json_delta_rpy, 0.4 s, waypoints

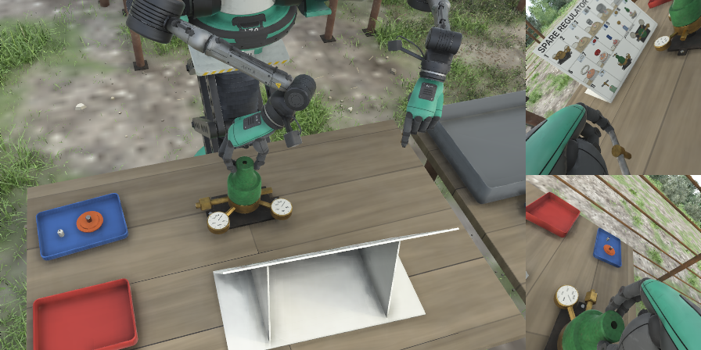R 525 -125 161, 0 -1 -100, -26 -97 1, 33, tips 15 21 124, 24 70 125, 6 69 125, -10 40 64, -21 39 58. L 505 289 142, -1 0 -100, -82 58 1, 43, tips 15 -8 124, 15 -86 125, 6 -45 63, -10 -43 56, -22 -42 51. Base. Camera 1217 -322 982, -61 21 -76, 29 96 4

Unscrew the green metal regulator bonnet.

{"right": {"position": {"x": 0.1, "y": -0.9, "z": 0.6}, "rotation": {"roll": 0.0, "pitch": 0.0, "yaw": 22.4}, "grip": 0.18, "thumb": {"thumb_x": 1.8, "thumb_y": 19.7, "thumb_z": -5.0}, "index": {"index_x": -1.0, "index_y": -11.0, "index_z": -2.0}, "middle": {"middle_x": -1.0, "middle_y": -10.0, "middle_z": -3.0}, "ring": {"ring_x": 0.1, "ring_y": -0.3, "ring_z": -3.9}, "little": {"little_x": 1.0, "little_y": 1.0, "little_z": -3.0}}, "left": {"position": {"x": -0.2, "y": -0.2, "z": 0.4}, "grip": 0.29, "thumb": {"thumb_x": -1.0, "thumb_y": -13.0, "thumb_z": 0.0}, "index": {"index_x": 1.5, "index_y": 12.6, "index_z": 0.1}, "middle": {"middle_x": 0.0, "middle_y": 0.0, "middle_z": -0.1}, "ring": {"ring_x": -0.2, "ring_y": -0.3, "ring_z": -0.3}, "little": {"little_x": 0.7, "little_y": 0.7, "little_z": 0.2}}, "base": {"forward": -0.1, "left": 0.0, "turn_left": 0.0}}
